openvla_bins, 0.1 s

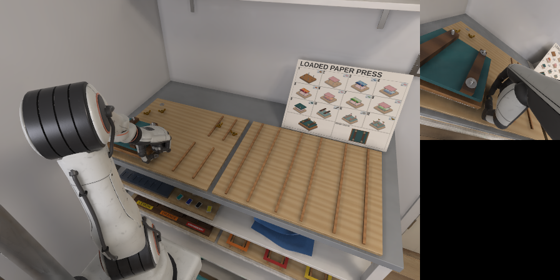R -218 67 1041, 6 74 67, 58 -57 58, 5, tips 24 46 155, 25 84 157, 9 61 91, -14 58 82, -31 58 74. Base. Camera 742, -5 -75 -66

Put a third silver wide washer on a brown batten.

126 119 121 128 128 128 0 128 128 128 128 128 128 128 128 128 128 128 128 128 129 127 128 128 128
